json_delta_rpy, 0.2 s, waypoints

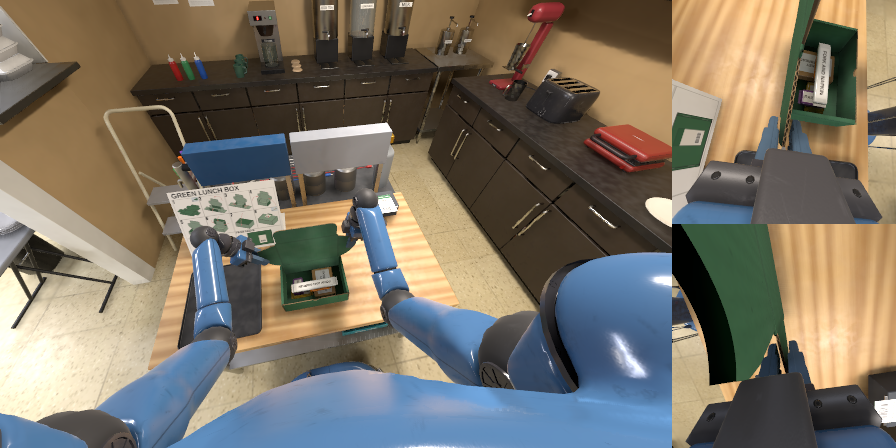R 552 -152 177, 0 18 -98, 100 0 0, 16. L 552 170 154, 0 -61 -79, -100 1 0, 19. Base. Camera 104 -14 896, 60 -12 -79, -19 -98 0

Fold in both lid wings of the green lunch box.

{"right": {"position": {"x": -0.3, "y": -0.1, "z": 0.3}, "rotation": {"roll": -0.2, "pitch": 0.0, "yaw": 0.0}, "grip": 0.12}, "left": {"position": {"x": -0.5, "y": 0.2, "z": 0.4}, "rotation": {"roll": -0.1, "pitch": 0.0, "yaw": 0.0}, "grip": 0.15}, "base": {"forward": 0.1, "left": 0.1, "turn_left": 0.0}}
